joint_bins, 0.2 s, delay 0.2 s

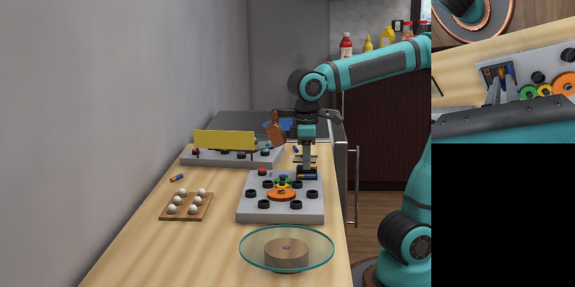R joints -33 -26 125 0 80 25, 341 183 927, 1 0 -100, -14 99 0, 12. Camera 142 1534 1392, 31 -91 -28, -95 -31 -6

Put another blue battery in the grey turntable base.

128 128 130 128 126 128 1
